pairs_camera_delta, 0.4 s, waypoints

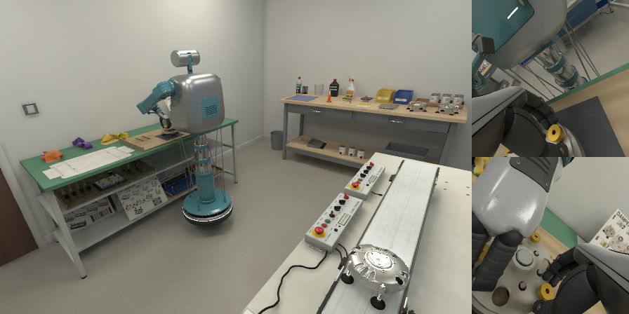R -568 -311 2322, 5 91 41, -60 -30 74, 32, tips 15 23 124, 24 70 125, 6 71 126. L -642 -275 2248, 4 91 40, -96 -9 28, 33, tips 15 -23 125, 24 -71 125, 6 -71 126. Base. Camera 739, -4 -91 -41

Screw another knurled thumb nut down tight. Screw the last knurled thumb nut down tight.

R: position x=+1 y=+0 z=+0 rotation rx=-2.5 ry=-47.1 rz=-20.8 grip=+1 thumb thumb_x=+0 thumb_y=-1 thumb_z=+0 index index_x=+0 index_y=+0 index_z=+0 middle middle_x=+0 middle_y=+0 middle_z=+0 | L: position x=+0 y=+1 z=+0 rotation rx=-1.8 ry=-47.1 rz=-20.9 grip=-1 thumb thumb_x=+0 thumb_y=+0 thumb_z=+0 index index_x=+0 index_y=-1 index_z=+0 middle middle_x=+0 middle_y=+1 middle_z=+0
